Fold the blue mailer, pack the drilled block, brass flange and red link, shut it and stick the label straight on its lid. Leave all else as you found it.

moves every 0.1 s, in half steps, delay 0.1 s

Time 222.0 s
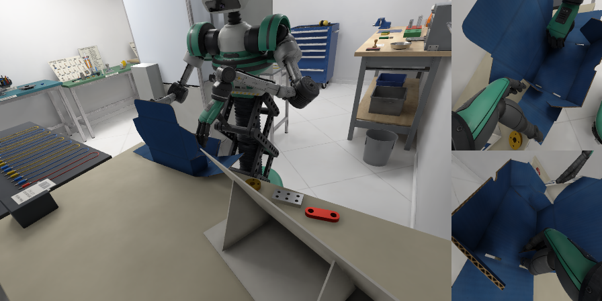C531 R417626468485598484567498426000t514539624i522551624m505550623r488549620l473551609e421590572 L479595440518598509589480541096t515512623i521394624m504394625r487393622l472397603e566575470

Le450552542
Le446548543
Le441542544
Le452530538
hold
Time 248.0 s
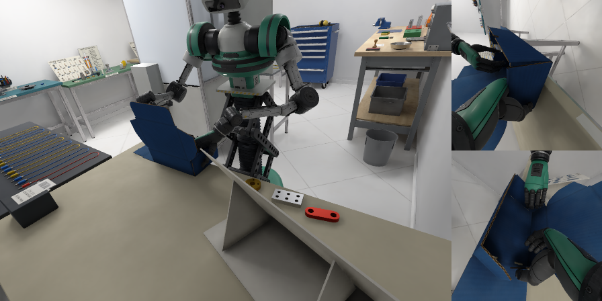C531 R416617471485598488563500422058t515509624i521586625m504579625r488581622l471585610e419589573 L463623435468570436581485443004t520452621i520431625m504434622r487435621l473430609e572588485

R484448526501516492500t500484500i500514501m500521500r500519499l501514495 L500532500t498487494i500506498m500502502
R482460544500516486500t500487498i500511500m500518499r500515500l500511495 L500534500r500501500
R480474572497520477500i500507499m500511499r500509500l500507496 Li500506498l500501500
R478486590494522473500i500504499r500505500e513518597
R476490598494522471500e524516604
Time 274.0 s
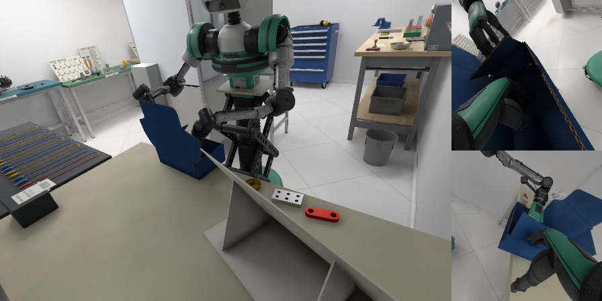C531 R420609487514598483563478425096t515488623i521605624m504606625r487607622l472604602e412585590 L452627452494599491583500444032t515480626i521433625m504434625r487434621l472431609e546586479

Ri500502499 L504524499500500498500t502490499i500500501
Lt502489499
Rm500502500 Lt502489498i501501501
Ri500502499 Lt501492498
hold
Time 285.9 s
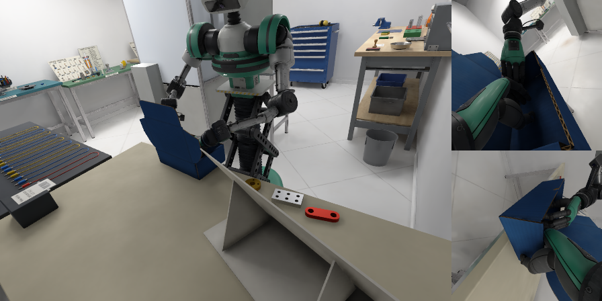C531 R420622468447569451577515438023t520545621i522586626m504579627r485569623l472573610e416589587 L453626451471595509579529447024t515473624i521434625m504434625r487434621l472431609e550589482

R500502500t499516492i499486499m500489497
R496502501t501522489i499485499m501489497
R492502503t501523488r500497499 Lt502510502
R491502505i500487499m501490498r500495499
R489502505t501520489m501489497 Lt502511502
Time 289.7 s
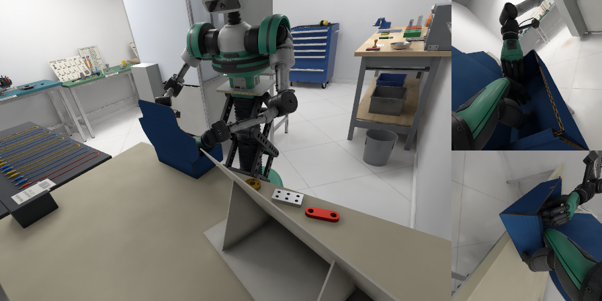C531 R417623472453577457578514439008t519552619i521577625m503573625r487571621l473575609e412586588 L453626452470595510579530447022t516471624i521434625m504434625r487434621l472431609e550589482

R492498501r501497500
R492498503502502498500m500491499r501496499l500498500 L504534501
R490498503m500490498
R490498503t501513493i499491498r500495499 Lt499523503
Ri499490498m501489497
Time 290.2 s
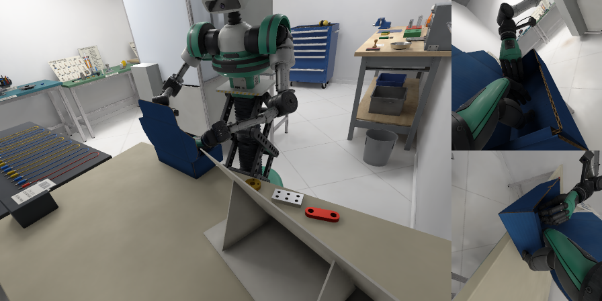C531 R416622473455579460579514440004t520554619i522574625m503572625r488570621l473573609e411585587 L453626452470595509579530447020t516469623i521434625m504434625r487434621l472431609e550589482

hold
Lt499525503
Lt499526502
Rl499499500
Lt499527502
hold
Rt501512494 Lt499527503
R494500497498502502500t501510495i500492499m500490498 Lt499528503
R497502495495502503500t500508496i500493499
R499502494493502505500
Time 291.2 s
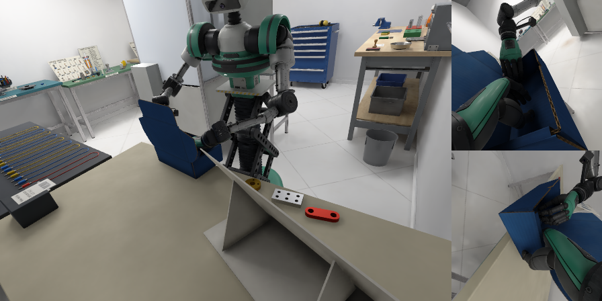C531 R416622473454579459579514440004t520554619i521574625m504572626r487569621l472572609e411585587 L453626452470595510579530447020t515469623i521434625m504434625r487434621l472431609e550589482

R499504494493502505500l500499500 Lt499528502
R499510494489500509500t500509496i500494499m500492498
R499516496486500512500i500495499
R499518496488500511500
R497522495495500505500t500512495l500498500 L505534497t500528501
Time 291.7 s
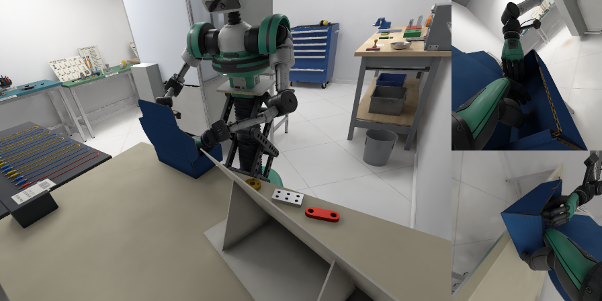C531 R417622472449572453577514438005t520551621i522572625m503570626r488568621l472571609e413586590 L453626452470595509579530447021t515470624i521434625m504434625r487434621l472431609e549589482

R497526495
R496528497t501513494m500494499 Lt501528501
R494532497t498514493i499494499m501492497r500499500
R494534497
R494534497i499495499 Lt502527502
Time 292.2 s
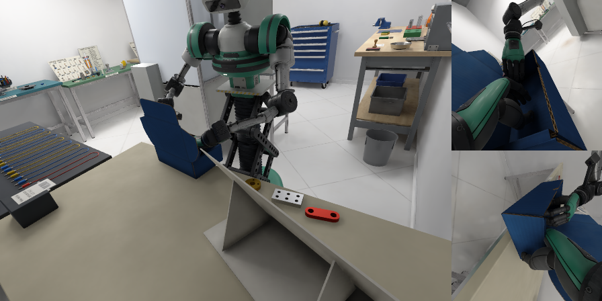C531 R417623472449572452577513438004t519550622i521571624m503568626r488567621l472569609e413586591 L453626452470595509579530447022t514471623i521434625m504434625r487434621l472431609e549589482

hold
R494532497
hold
Lt503528503
hold
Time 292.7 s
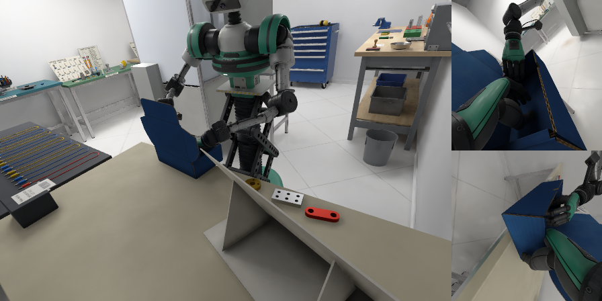C531 R417623472449572453577513438004t517550622i521570624m504568625r487567621l472569609e413587590 L453626452470595509579530447022t514471623i521434625m504434625r487434621l472431609e549589482

R494530497t500514494i500497500m500493498 L505530495501500496500t504528503
R494526497t500512495 L503520496494504487500
R494520497t500510495i500498500m501494498 L500506498483508475500t504528502
R494516497t500510496i500499500 L501494496478510471500
R494510497t499509496 L499480496478510473500t503519500
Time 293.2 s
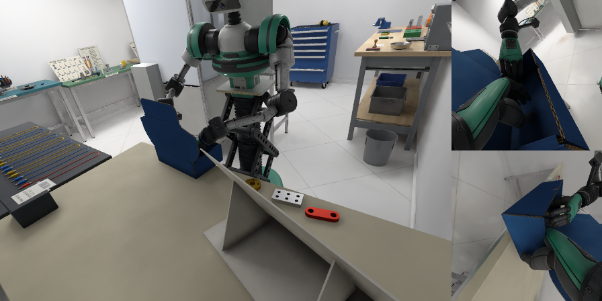C531 R417623472449572453577513438005t517549622i521570625m504568625r487567621l472569609e413587590 L453625452478598504580520443029t516478626i521434625m504434625r487434621l472431609e549588481

R494504499 L496450499483508479500t500497500
R494500499t499508497 L496422501490504486500t497481499
Rl500499500 L498402500495502493500t497479499
R497500495 L500400498498500498500t498485498
R488502484498498502500 L512430487502486500500t499492499
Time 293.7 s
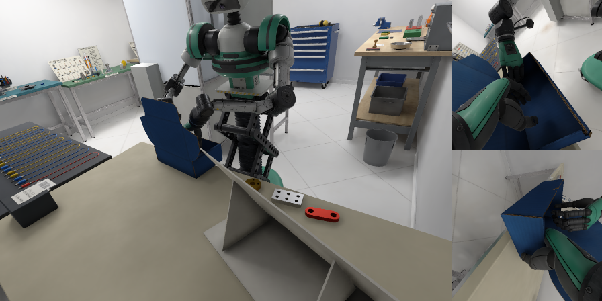C531 R416623472448571452577515438005t518549622i521571625m504568625r487567621l472569609e413586591 L453611452494599491578499437031t516480626i521434625m504434625r487434621l472431609e545581474

R476502468498496502500m500494498 L526468475506472499500
R464502455500496502500 L533490468506466499500
R457502448500494502500 L533492468506466499500
R455502445498492500500e497492449 L533492468504466499500
R453502445498494500500 L533490468504464499500
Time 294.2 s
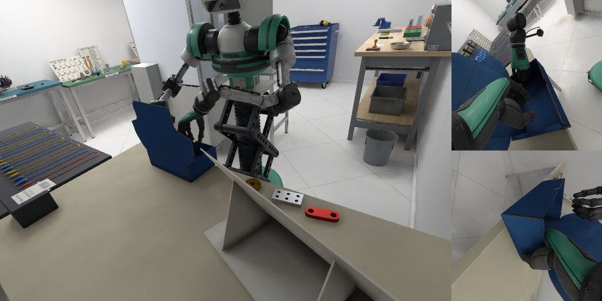C531 R409623463449570451579515441005t518549622i521571625m504568626r487567621l472568609e411584583 L460600446496600494590501456023t515472625i521434625m504434625r487434621l472431609e551579472

R455502447498494502500 L532490470504464499500
R460502452498494502500 L535490468504466499500
R467502461 L533490468504466499500
R476500470498496500500 L533492468504466499500
R486500484 L532490470504466499500
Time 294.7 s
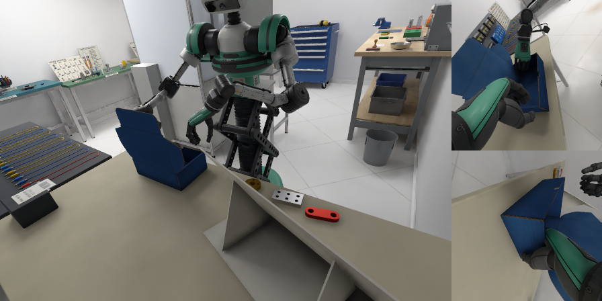C531 R399623450452571448582515445006t518549623i521571625m504569626r487567621l472568609e411581569 L468597438499600497599501487023t515472625i521434625m504434625r487434621l472431609e559580473

L530490472504468499500
L521494483504480499500
hold
L500500500
R500502500 L498500502498500500500
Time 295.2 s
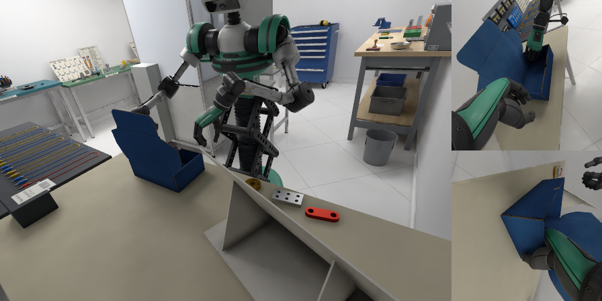C531 R397623448453571447583515446006t518549623i521571625m504569626r487567621l472568609e411580567 L475595432500600501600500508023t515472625i521434625m504434625r487434621l472431609e563580473

hold
R502500500498500502500 L500500500
hold
R500502500
hold
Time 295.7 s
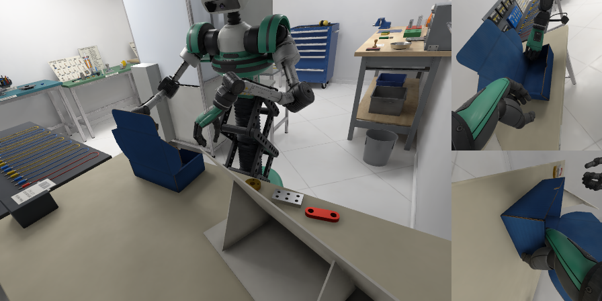C531 R397623448453570447583515446006t518549623i521571625m504569626r487567621l472568609e411580567 L474596432500600500600500508023t515472625i521434625m504434625r487434621l472431609e563580473

hold
L502498502
L501498504
hold
hold
hold
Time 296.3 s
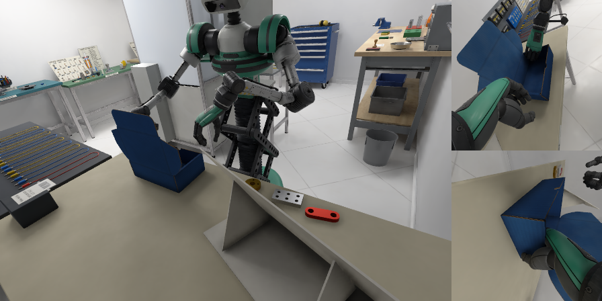C531 R397623448453570447583515446006t518549623i521571625m504569626r487567621l472568609e411580567 L475595433500600500600500508023t515472625i521434625m504434625r487434621l472431609e564580473

R500500500t499505498i500499500m500496499r500499500 Lt500506500i500495500m500495500r500494500l500495500
Rt500501500i500499500m500499500r500499500 Lt500507500i500494500m500494500r500493500l500494500
R500498500t500499500i500501500m500501500r500501500l500501500 Lm500495500
R500496500t500499500i500502500m500502500r500502500l500502500
R498490500t500498500i500503500m500502500r500503500l500503500 Lm500499500
R500484500t500497500i500503500m500503500r500503500l500504500
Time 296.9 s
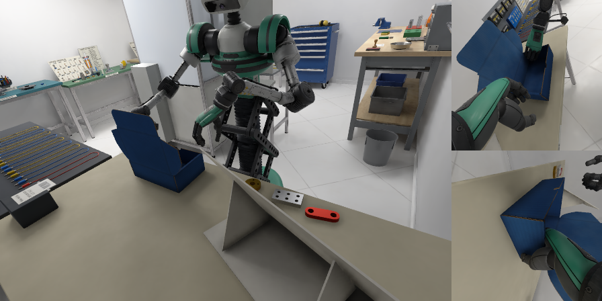C531 R397622448453570447583515446010t518547623i521573625m504571626r487569621l472570609e411580567 L475595433500600500600500508036t515479624i521428625m504428625r487427621l472425609e564580473

R502476502500500498500t499486501i500508500m500507499r500508500l500508500
R505472505503502496500t498478501i500508500r500508500l500507500
R514458512505504491500t498480501i500505500m500503499r500505500l500503500
R524446519510504487500t498487500i500500501m500499500r500500501l500499500
R527438522510504485500t499494500i500498500m500497500r500497500l500497500
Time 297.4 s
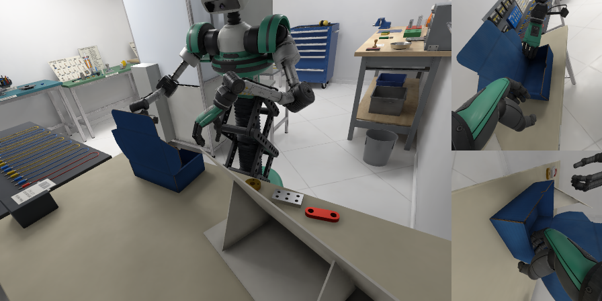C531 R399615450455573449583513445039t516525624i521581625m504577625r487577621l472578609e409579568 L475595433500600500600500508036t515479624i521428625m504428625r487427621l472425609e564580473

R527442524510506483500i500496500m500496500r500496500l500498500
R523450525511512481500i500496500
R517462526513518480500t500499500i500496500
R508474527513522478500i500496500
R506484529513526478500i500496500
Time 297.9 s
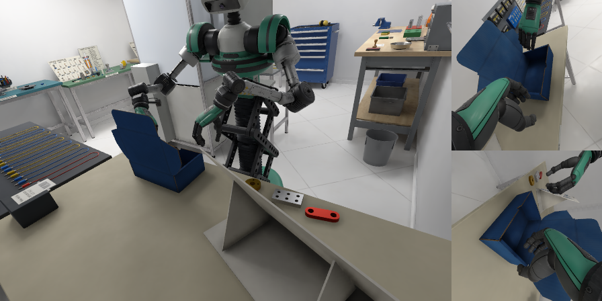C531 R405602457463585461578505438038t515521624i521576625m504573625r487573621l472575609e406576570 L475595433500600500600500508036t515479624i521428625m504428625r487427621l472425609e564580473

R504488531513528478500
R504488531513530476500
R502488531511530475500
R504488531511530477500
R504488531513528478500
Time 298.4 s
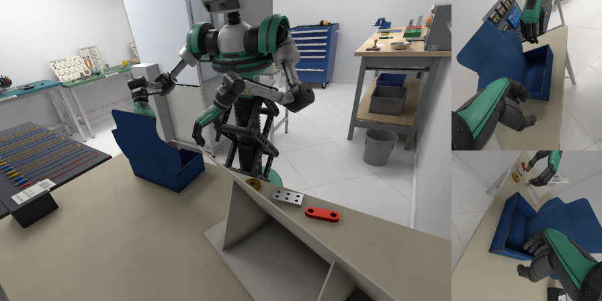C531 R407600466475595479559498420037t515521624i521572625m504573625r487573621l472575609e405576573 L475595433500600500600500508036t515479624i521428625m504428625r487427621l472425609e564580473

R502486531513528478500
R502488531513528476500
R502490531513530476500
R502490531513530478500
R502490531511526479500
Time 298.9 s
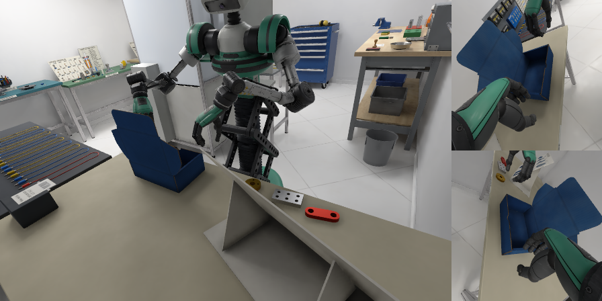C531 R408597475493600495536498407037t515521624i521572625m504573625r487573621l472575609e405577577 L475595433500600500600500508036t515479624i521428625m504428625r487427621l472425609e564580473

R501494520508516487500
R501496508503506494500
hold
R500500498
hold
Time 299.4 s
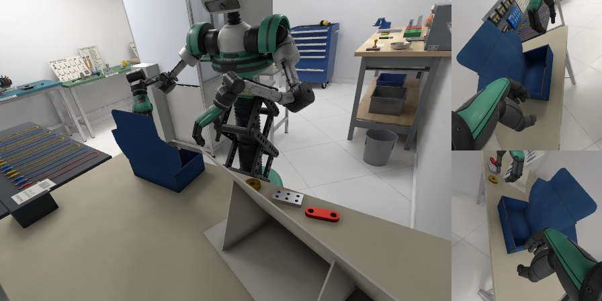C531 R409596478501600499526499403037t515521624i521572625m504573625r487573621l472575609e404577580 L475595433500600500600500508036t515479624i521428625m504428625r487427621l472425609e564580473

B505499500
B514499500
B523498500
B529498500
B531498500
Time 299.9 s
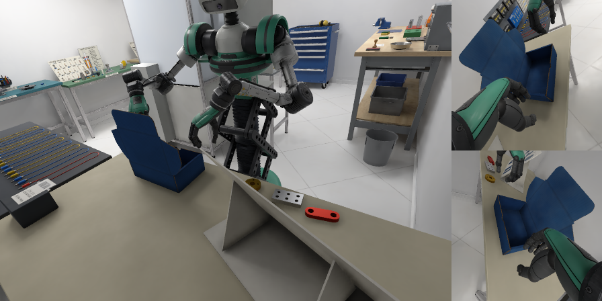C531 R405595473501600499526499403037t515521624i521572625m504573625r487573621l472575609e401577575 L471595428500600499600500508036t515479624i521428625m504428625r487427621l472425609e561580469

B528498500
B522498500
L503494506500500500500 B514499500
hold
L504498503
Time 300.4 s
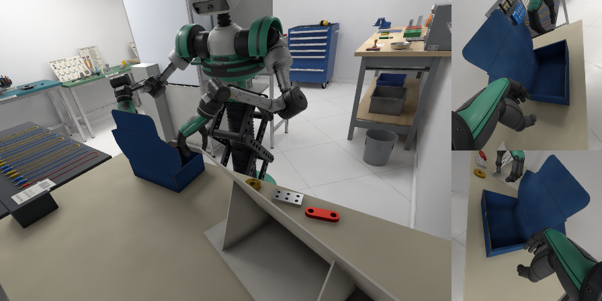C531 R397596463501600500526499403037t515521624i521572625m504573625r487573621l472575609e394577565 L463595418500600500600500508036t515479624i521428625m504428625r487427621l472425609e553580459

L504498503
hold
hold
R493494521490508499500 L540508489500484500500t500502500i500498500m500498500r500498500l500497500
R488484547482518498500 L583512483500468500500t500508500i500492500m500492500r500492500l500492500
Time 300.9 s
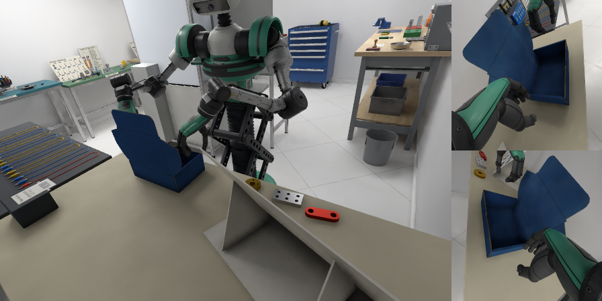C531 R397596464501600499526498403037t515521624i521572625m504573625r487573621l472575609e393577565 L464595418500600500600500509036t515479624i521428625m504427625r487427621l472425609e553580459

R486480561478522499500 L605514482500460500500t500513500i500487500m500487500r500487500l500487500
R488480559476522499500 L605514484500460500500t500515500i500485500m500485500r500485500l500486499
R486482557476522497500 L602518480500460498500
R484484554478522497500 L598518475500460498500
R484484554478520497500 L596518463500460498500e557496540
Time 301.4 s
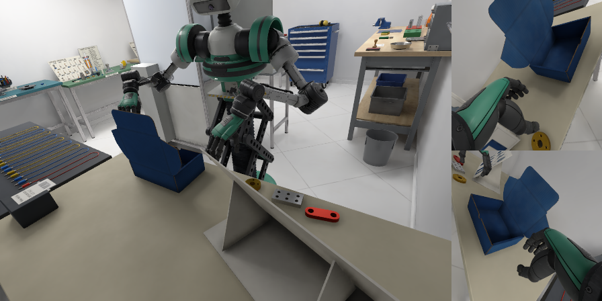C531 R394591478500597477506477403037t515521624i521572625m504573625r487573621l472575609e395577589 L491600413500600500590500544070t515495625i521411625m504410625r487410621l472408608e574581468

R487484553480520497500 L596520449500460498500e540498534
R491490533488512498500 L595520442500460498500
R496496512 L593520440500460498500
L591522440500460498500
L591522440500460500500
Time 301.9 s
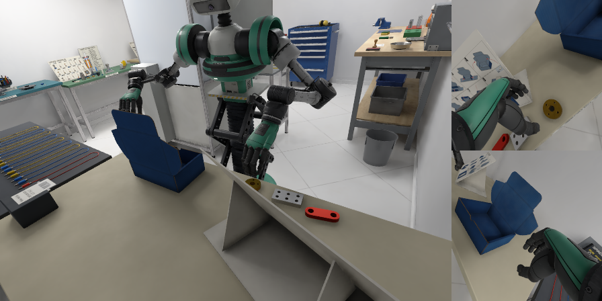C531 R391588486499594466495466406037t515521624i521572625m504573625r487573621l472575609e401576605 L516605399500600500568500573072t515497624i521410625m504410625r487409621l472408608e585579477

L593522440498460498500
L588520445498462498500
L555512467500476498500
L520504489
hold
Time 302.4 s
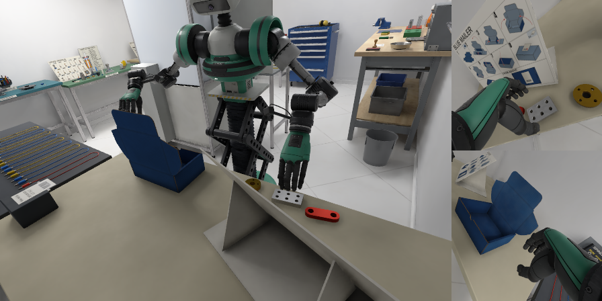C531 R391588486499594466495466406037t515521624i521572625m504573625r487573621l472575609e401576605 L535609387500600501545499590072t515497625i521410625m504410625r487409621l472408608e588579479

hold
hold
L500500500
R502498502
R501498504 L500500498
R502498502
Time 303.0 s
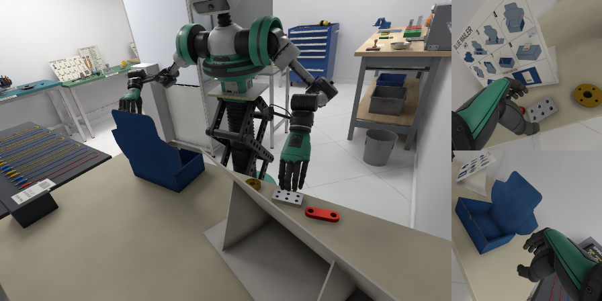C531 R391588486499594466495466406037t515521624i521572625m504573625r487573621l472575609e401576605 L535609387500600501545499589072t515497625i521410625m504410625r487409621l472408608e588579479

hold
hold
L500506500
L500540500
L500572498
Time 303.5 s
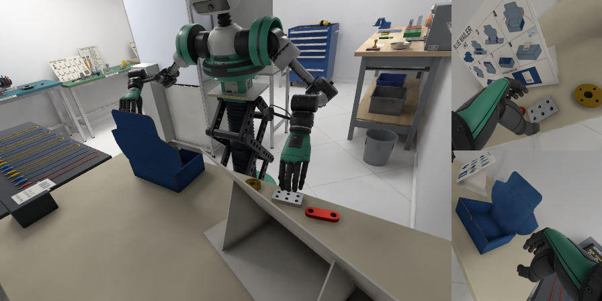C531 R392588486499594466495466406037t515521624i521572625m504573625r487573621l472575609e401576605 L535610386500600500545500589072t515497625i521410625m504410625r487409621l472408608e588579479

L500572500
L500550500
L500538500
L500532500
L500520500
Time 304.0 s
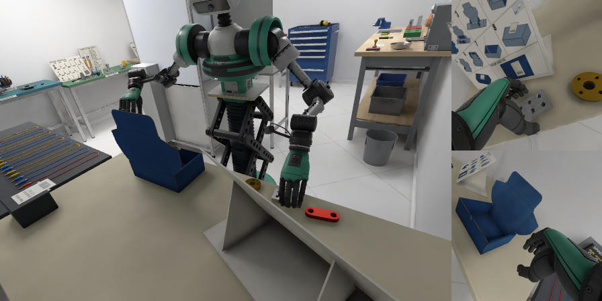C531 R392588486499594466495466406037t515521624i521572625m504573625r487573621l472575609e401576605 L535626386500600501545499589072t515497625i521410625m504410625r487409621l472408608e585583482

hold
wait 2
Lt500495500i500507500m500506500r500506500l500505501
Lt500489500i500512500m500511500r500512500l500511501
Lt500489500i500513500m500512500r500513500l500513500
Lt500490500i500512500m500512500r500512500l500511500
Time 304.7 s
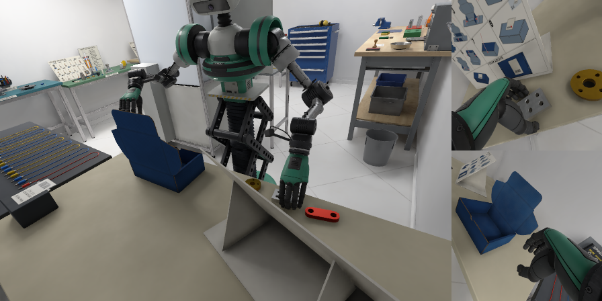C531 R392588486499594466495466406037t515521624i521572625m504573625r487573621l472575609e401576605 L535627386500600501545499589061t515492625i521417625m504415625r487415621l472414609e585584482

Lt500490500i500505500m500507500r500505500l500505500
Lt500496500i500498500m500505500r500505500l500505500
Li500502499m500501499r501500500
Lt501485497i499509498m500504498r501502500
Lt502474494i499515498m500507498r501503499
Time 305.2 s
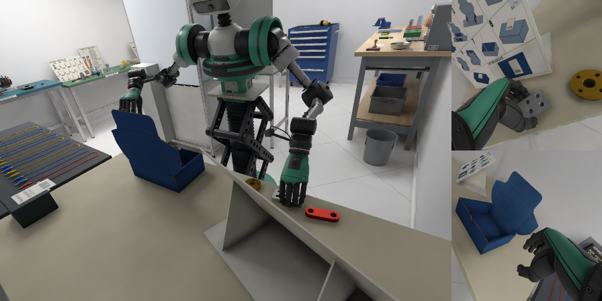C531 R392588486499594466495466406037t515521624i521572625m504573625r487573621l472575609e401576605 L535627386500600501545499589045t515485625i521424625m504425626r487425622l472427609e585584482

Lt502472493
Lt502471493i500517497m501510498r500504499l500502500
Lt501472493m501511498l500503500
hold
hold
hold
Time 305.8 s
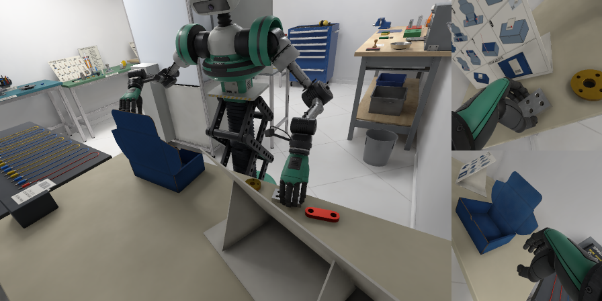C531 R392588486499594466495466406037t515521624i521572625m504573625r487573621l472575609e401576605 L535627386500600500545500589042t516483625i521426625m504426626r488426621l472430609e585584482

L500476502
L497450504
L488424513498504500500
L478418527500510500500
L467436538500522500500
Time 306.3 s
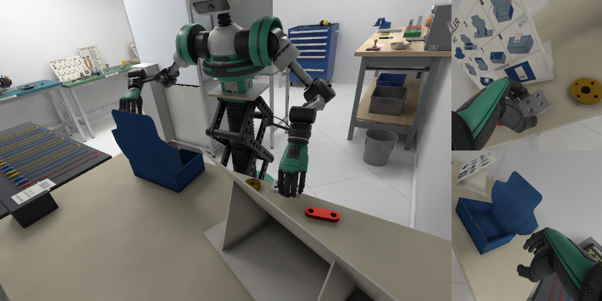C531 R392588486499594466495466406037t515521624i521572625m504573625r487573621l472575609e401576605 L533616388500600500546500589042t516483625i521426625m504426626r488426621l472430609e587582481

L456460542500534500500
L451476546502540500500
L451476546502540502500
L451476546502540502500
L447476545500540500500
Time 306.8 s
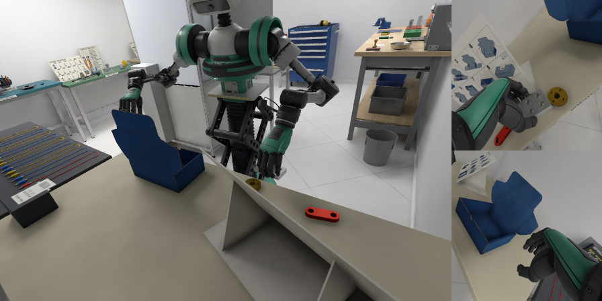C531 R392588486499594466495466406037t515521624i521572625m504573625r487573621l472575609e401576605 L522607399500600500571500570042t516483625i521426625m504426626r488426621l472430609e589579481

L437478548500540500500
L422480550502540502500
L414480553502540502500
L410480552500540500500
L408480554500540500500t500471492r500503500e452512465
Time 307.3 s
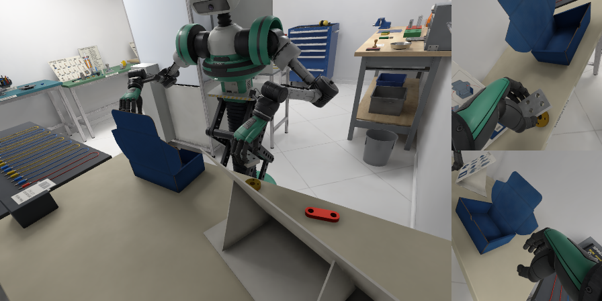C531 R392588486499594466495466406037t515521624i521572625m504573625r487573621l472575609e401576605 L503602413500600500592500540042t516483625i521426625m504426626r488426621l472430609e586577475

L410480554502540502500
L410480554502540502500
L408480552500540502500
L405486547500540502500
L403494541502540500500
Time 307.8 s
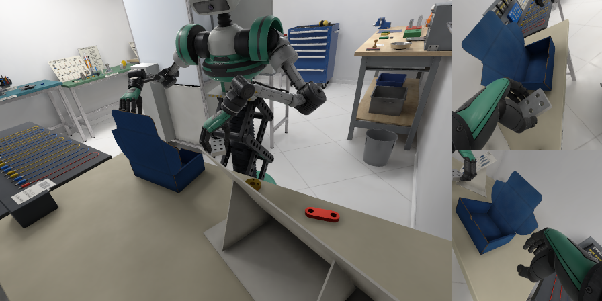C531 R392588486499594466495466406037t515521624i521572625m504573625r487573621l472575609e401576605 L479597427500600500600500504042t515483624i521426625m504426626r487425622l472430609e571580465

L402498537502540500500
L401500533500540502500
L399500533500540502500
L401500533500540502500
L401500533500538502500
